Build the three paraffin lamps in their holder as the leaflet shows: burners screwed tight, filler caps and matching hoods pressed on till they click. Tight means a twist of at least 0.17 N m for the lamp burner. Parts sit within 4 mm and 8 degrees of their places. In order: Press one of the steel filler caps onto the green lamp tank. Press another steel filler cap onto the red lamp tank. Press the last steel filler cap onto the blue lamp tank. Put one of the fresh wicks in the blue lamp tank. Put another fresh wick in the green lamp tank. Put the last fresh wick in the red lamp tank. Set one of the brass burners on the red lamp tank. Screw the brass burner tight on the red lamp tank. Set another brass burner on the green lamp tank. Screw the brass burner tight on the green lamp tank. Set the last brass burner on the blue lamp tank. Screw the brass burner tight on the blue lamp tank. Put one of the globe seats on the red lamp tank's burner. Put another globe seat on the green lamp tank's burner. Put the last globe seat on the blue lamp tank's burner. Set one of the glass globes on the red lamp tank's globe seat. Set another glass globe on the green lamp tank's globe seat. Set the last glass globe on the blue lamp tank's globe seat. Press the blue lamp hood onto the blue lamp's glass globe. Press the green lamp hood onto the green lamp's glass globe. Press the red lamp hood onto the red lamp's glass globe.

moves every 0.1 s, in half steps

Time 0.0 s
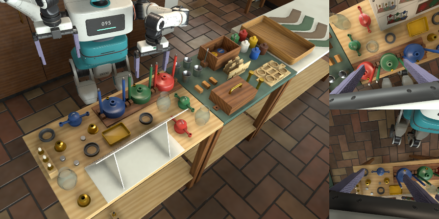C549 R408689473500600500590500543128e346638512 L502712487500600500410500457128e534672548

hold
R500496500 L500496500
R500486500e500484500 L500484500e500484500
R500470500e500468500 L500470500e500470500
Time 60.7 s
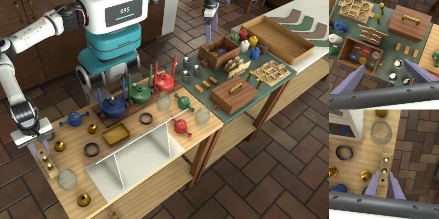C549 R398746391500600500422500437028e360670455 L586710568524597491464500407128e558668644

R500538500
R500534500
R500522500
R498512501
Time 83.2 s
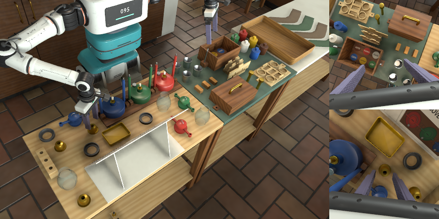C549 R437754440500600500464500407056e366668452 L586710568524597491464500407128e558668644

R499506498
R499516496
R499530498e508498493
R499538498
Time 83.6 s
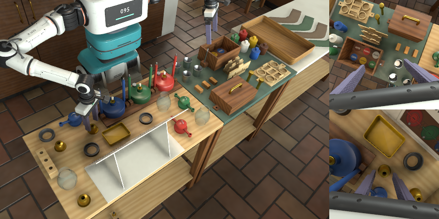C549 R437758440500600500464500407056e367668451 L586710568524597491464500407128e558668644

R501530497
R500520500
R500510500
hold
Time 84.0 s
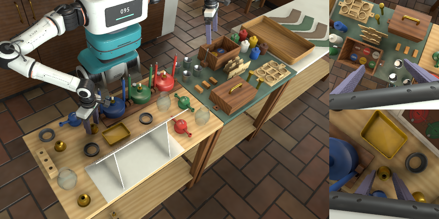C549 R437763440500600500464500407056e368669450 L586710568524597491464500407128e558668644

hold
R500500500500500500478
hold
hold
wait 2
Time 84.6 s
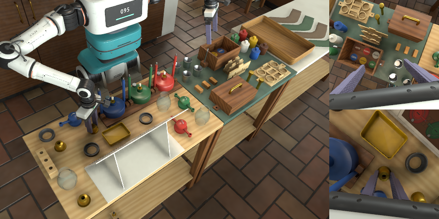C549 R437763440500600500464500407038e368669450 L586710568524597491464500407128e558668644

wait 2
R500500500500498500495
hold
R500500500500500500500
hold
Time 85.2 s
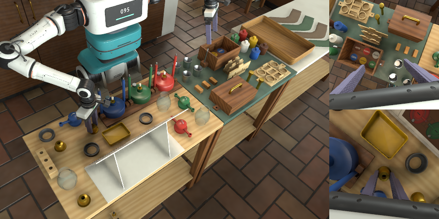C549 R437763440500600500464500407038e368669450 L586710568524597491464500407128e558668644

R500498500
R500486500
R501466502
R508440506
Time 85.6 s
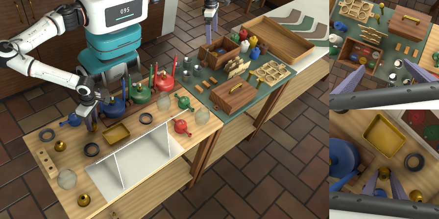C549 R438758440500600500464500407038e367668451 L586710568524597491464500407128e558668644

R519420513
R536418526
R553428540
R569448549
